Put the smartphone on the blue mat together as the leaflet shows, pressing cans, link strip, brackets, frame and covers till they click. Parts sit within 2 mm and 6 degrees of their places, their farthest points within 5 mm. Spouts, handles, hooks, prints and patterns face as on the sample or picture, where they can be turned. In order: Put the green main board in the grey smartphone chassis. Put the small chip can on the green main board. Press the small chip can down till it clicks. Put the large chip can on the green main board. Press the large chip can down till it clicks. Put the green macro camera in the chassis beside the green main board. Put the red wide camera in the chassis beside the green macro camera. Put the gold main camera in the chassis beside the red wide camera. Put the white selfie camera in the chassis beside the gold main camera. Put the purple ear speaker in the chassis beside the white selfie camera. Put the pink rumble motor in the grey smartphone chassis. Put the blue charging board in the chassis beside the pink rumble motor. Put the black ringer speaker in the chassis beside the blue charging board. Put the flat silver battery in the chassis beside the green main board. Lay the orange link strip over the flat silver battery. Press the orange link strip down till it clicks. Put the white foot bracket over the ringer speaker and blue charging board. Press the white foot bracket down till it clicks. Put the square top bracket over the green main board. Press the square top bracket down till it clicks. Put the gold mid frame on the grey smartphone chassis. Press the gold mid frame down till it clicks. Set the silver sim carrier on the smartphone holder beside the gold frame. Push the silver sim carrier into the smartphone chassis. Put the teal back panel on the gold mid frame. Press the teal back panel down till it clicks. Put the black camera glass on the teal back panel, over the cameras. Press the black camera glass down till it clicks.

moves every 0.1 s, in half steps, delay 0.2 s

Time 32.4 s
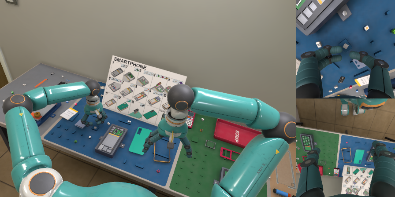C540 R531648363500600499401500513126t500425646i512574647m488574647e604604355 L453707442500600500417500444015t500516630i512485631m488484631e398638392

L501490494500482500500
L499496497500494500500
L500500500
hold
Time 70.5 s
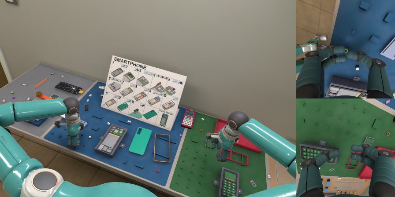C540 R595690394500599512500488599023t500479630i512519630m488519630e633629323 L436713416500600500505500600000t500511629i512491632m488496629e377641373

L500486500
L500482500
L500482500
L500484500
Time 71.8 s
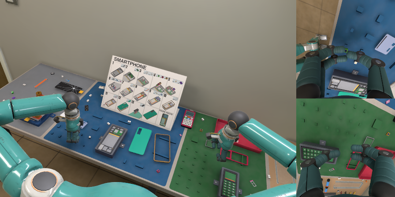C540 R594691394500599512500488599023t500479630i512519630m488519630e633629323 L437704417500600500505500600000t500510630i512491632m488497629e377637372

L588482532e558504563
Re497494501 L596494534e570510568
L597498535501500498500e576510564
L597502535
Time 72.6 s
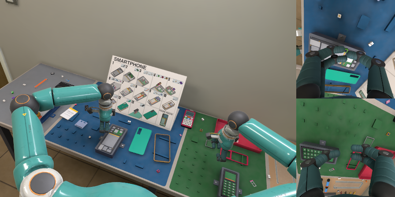C540 R595691394500599512500488599023t500479630i512519630m488519630e632628323 L474702430501600500503500600000t500510630i512491632m488497629e406642397

L504520500
hold
L500500500
hold
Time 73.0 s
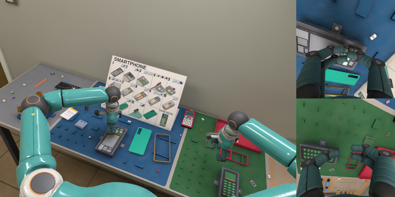C540 R595691394500599512500488599023t500479630i512519630m488519630e632628323 L477706431501600500503500600000t500510630i512491632m488497629e409644398

hold
L499502502500502500500
L499504502502504501500
L500504500
L498504499
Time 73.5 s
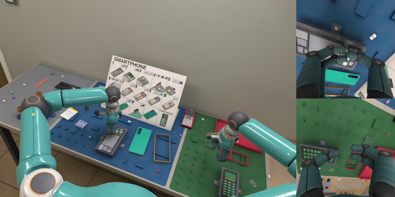C540 R595691394500599512500488599023t500479630i512519630m488519630e632629323 L477707432501600501505499600000t500510630i512491632m488497629e409644398

L498506499
L500506500
hold
hold
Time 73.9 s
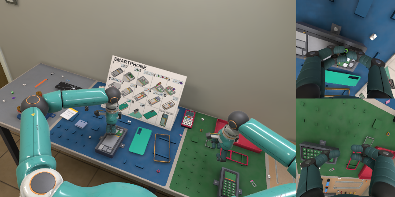C540 R594691394500599512500488599023t500479630i512519630m488519630e632629323 L477707431500600501505499600000t500510630i512491631m488497629e409645398

L501500498500522500500
L501498498498540499500
L501498498498528499500
L500500500
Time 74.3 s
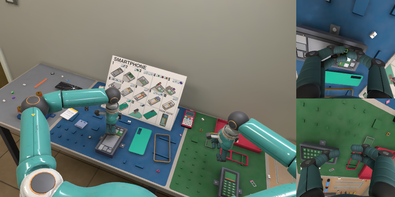C540 R595691394500599512500488599023t500479630i512519630m488519630e632629323 L477707431501600500520499598000t500511630i512491631m488497629e409645398

L500502500
L500504500
hold
hold
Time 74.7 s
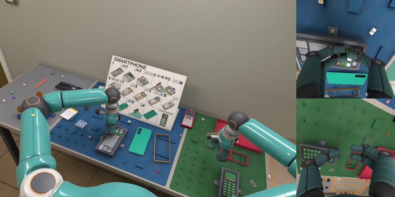C540 R594691394500599512500488599023t500479630i512519630m488519630e632628323 L477707431501600500524499597000t500511630i512491631m488497629e409645398

Lt500499499i500503498
Lt500500501i500501500
Lt500502500i500498500m500498500
L500502500t500503500i500497500m500497500
Lt500505500i500495500m500495500
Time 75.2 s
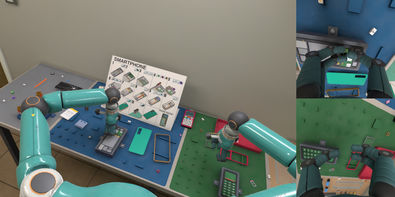C540 R595691394500599512500488599023t500479630i512519630m488519630e632629323 L477708431501600500524500597000t500511630i512491631m488497629e409645398

Lt500505500i500495500m500490501
Lt500503500m500491501
hold
hold
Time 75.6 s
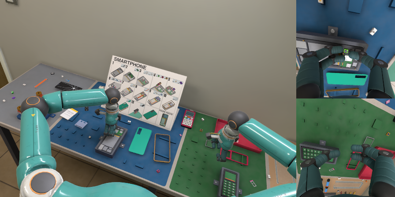C540 R595691394500599512500488599023t500479630i512519630m488519630e632629323 L477708431501600500523500597012t500516630i512485631m488488630e409645398

hold
L500498500m500499500
L500494500
L500488500
L500484500e503484499
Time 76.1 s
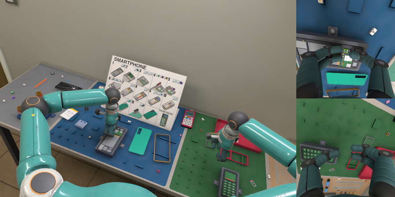C540 R595691394500599512500488599023t500479630i512519630m488519630e632629323 L477707431501600500523500597014t500517630i512485631m488485630e409645398

L500488500
L500494500
hold
hold
